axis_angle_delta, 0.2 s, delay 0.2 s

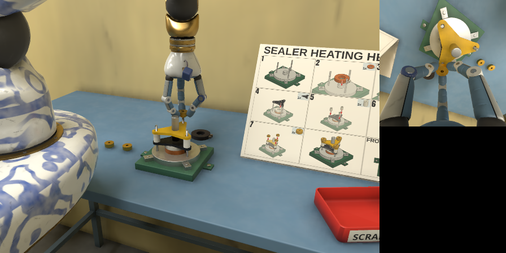R 423 -148 120, -1 0 -100, 0 100 0, 20, tips 0 -18 146, 15 9 146, -16 9 146. Base. Camera -280 -458 404, 85 35 -39, 38 -92 0

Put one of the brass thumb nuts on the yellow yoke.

position: 0.0 0.0 -0.7; rotation: -0.68 -0.73 0.01 0.5; gripper: 0.5; thumb: 0.0 0.8 -0.3; index: -0.9 -0.7 -0.5; middle: 0.9 -0.6 -0.5
base: 0.0 0.0 0.0
